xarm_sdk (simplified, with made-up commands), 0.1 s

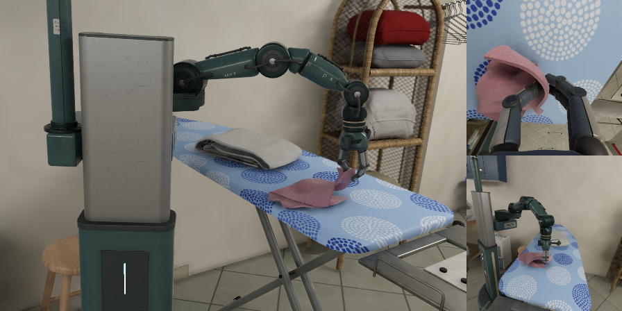R 34 -588 980, -3 -9 -100, -67 -73 9, 1, tips 0 -8 123, 10 7 123, -10 8 123. Camera -1167 -163 1385, 95 -8 -29, -6 -100 6
arm.set_servo_cartesian([34.2, -588.1, 980.2, 174.9, -2.2, -42.3])
arm.set_gripper_position(6)
arm.move_thumb(0.0, -7.7, 122.7)
arm.move_index(9.7, 7.1, 123.0)
arm.move_middle(-9.7, 7.9, 123.5)

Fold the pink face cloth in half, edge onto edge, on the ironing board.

arm.set_servo_cartesian([10.2, -613.4, 978.6, 172.0, -4.8, -44.7])
arm.set_gripper_position(0)
arm.move_thumb(0.0, -7.1, 122.8)
arm.move_index(9.7, 5.7, 122.5)
arm.move_middle(-9.7, 6.4, 122.8)
